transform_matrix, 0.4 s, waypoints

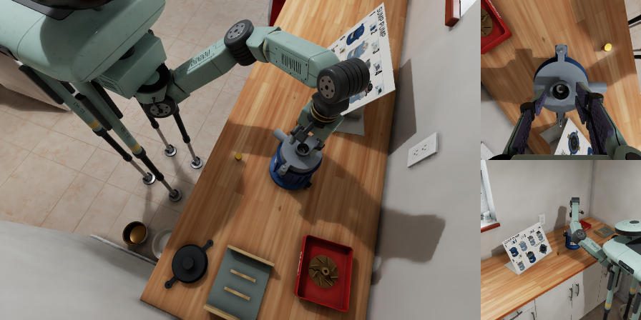R 756 15 224, 0 0 -100, -96 29 0, 52. Base. Camera 725 -351 798, -17 37 -91, 89 46 2
matrix: -0.293 -0.956 0.000 0.756 -0.956 0.293 -0.003 0.015 0.003 -0.001 -1.000 0.224; gripper: 0.052
base: 0.000 0.000 0.000

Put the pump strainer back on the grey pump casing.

matrix: -0.294 -0.956 0.001 0.703 -0.956 0.294 -0.002 -0.137 0.002 -0.001 -1.000 0.219
